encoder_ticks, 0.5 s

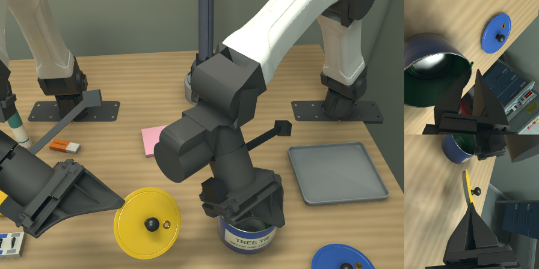R joints 5 11 104 42 47 56, 409 -128 999, 23 70 -67, 57 46 68, 0. L joints 45 29 85 61 123 -5, 393 104 926, 45 33 -83, 61 56 56, 18. Camera 716 -9 1442, -70 0 -71, 0 100 0
2102,2168,3227,2531,2584,2679,0,2561,2375,3013,2738,3453,1988,18

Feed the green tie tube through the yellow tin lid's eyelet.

2102,2168,3227,2531,2584,2679,0,2575,2375,3002,2755,3457,1840,19
